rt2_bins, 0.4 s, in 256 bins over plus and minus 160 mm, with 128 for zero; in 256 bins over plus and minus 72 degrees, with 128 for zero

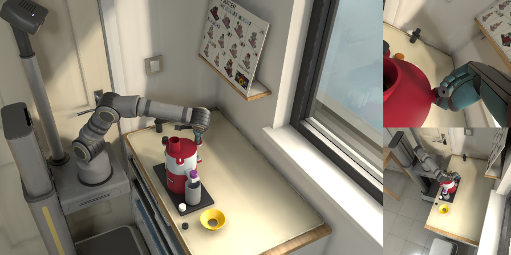R 448 -186 240, -1 6 -100, 56 83 4, 19, tips 10 21 104, 19 53 106, 4 53 105. Base. Camera -64 -1180 1177, 34 70 -62, 90 -44 0

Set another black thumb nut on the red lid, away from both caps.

0 128 129 125 124 128 49 244 129 128 128 128 128 128 128 128 128 128 128 128
